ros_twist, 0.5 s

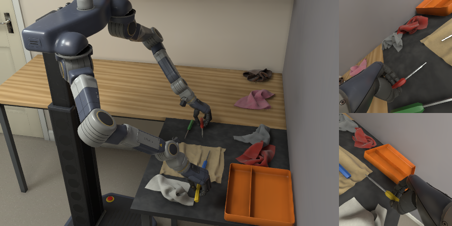R 540 -210 79, 1 8 -100, 98 21 3, 13, tips 14 32 124, 20 60 125, 4 58 125, -13 56 122, -27 56 109. L 441 306 28, 3 1 -100, -99 -16 -3, 13, tips 16 -31 124, 21 -59 126, 4 -58 125, -13 -56 122, -27 -55 110. Base. Camera 761 -1295 1129, -25 81 -54, 96 29 -1

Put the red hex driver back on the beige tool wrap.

right_twist: {linear: {x: 0.000, y: 0.000, z: 0.000}, angular: {x: 0.00, y: 0.00, z: 0.00}}
right_gripper: {position: 0.000}
right_thumb: {thumb_x: 0.000, thumb_y: 0.000, thumb_z: 0.000}
right_index: {index_x: 0.000, index_y: 0.000, index_z: 0.000}
right_middle: {middle_x: 0.000, middle_y: 0.000, middle_z: 0.000}
right_ring: {ring_x: 0.000, ring_y: 0.000, ring_z: 0.000}
right_little: {little_x: 0.000, little_y: 0.000, little_z: 0.000}
left_twist: {linear: {x: 0.017, y: -0.080, z: 0.028}, angular: {x: 0.03, y: -0.23, z: -0.08}}
left_gripper: {position: 0.000}
left_thumb: {thumb_x: 0.000, thumb_y: 0.000, thumb_z: 0.000}
left_index: {index_x: 0.000, index_y: 0.000, index_z: 0.000}
left_middle: {middle_x: 0.000, middle_y: 0.000, middle_z: 0.000}
left_ring: {ring_x: 0.000, ring_y: 0.000, ring_z: 0.000}
left_little: {little_x: 0.000, little_y: 0.000, little_z: 0.000}
cmd_vel: {linear: {x: 0.000, y: 0.000}, angular: {z: 0.000}}
